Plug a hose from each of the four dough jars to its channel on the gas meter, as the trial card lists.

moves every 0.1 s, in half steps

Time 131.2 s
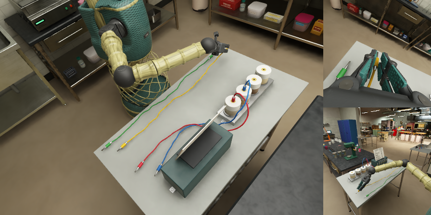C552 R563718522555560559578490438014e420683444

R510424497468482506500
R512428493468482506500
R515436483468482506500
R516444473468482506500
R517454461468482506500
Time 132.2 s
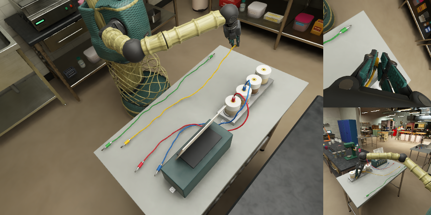C552 R571691498528592526595475483014e439656459

R521484430468482506500
R521486430466482506500
R521488428466482506500
R519488431466482506500
R519490431466482506500
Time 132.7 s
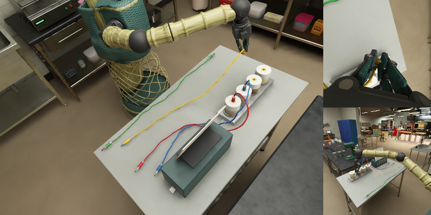C552 R576688481520598505598479505014e447650468

R519488431468482506500
R518490433468480506500
R518492433466480504500
R518494433466482504500
R515498431466482506500
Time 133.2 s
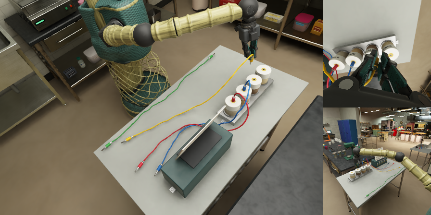C552 R581685460516596476595491529014e453646474

R516514437468482506500
R514528445472484504500
R509534457478488503500
R504532474484490503500
R503524488
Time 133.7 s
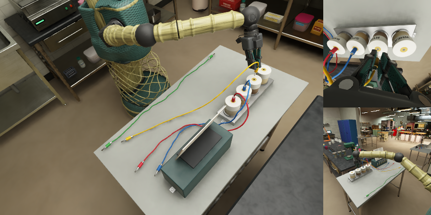C552 R584691448516590459591502541014e455647476

R502512494496498500500
hold
hold
R500500502
hold
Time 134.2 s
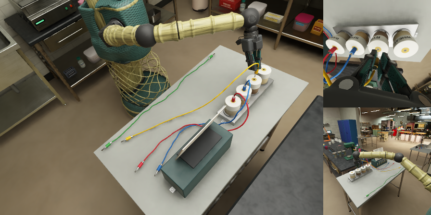C552 R584693448516590459591503541014e455648475

hold
hold
R498504500
R498512500500500498500
R498514500
R500514498
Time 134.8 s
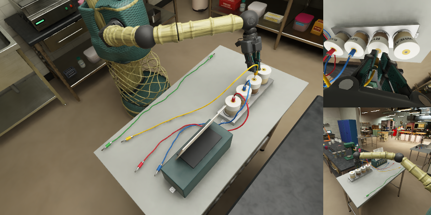C552 R583695448517589459591502541014e454649474

R500518500
R500522502
R500522502
R500522502502500500500
R500524502
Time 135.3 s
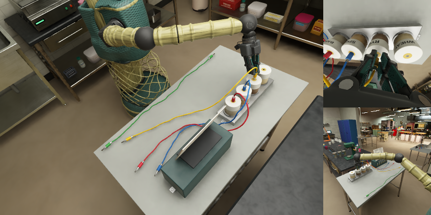C552 R583699448518589458591501541014e454650473

R502532500504500504500
R502536498506500504500
R502536498506500504500
R504542498
R504546498508498505500
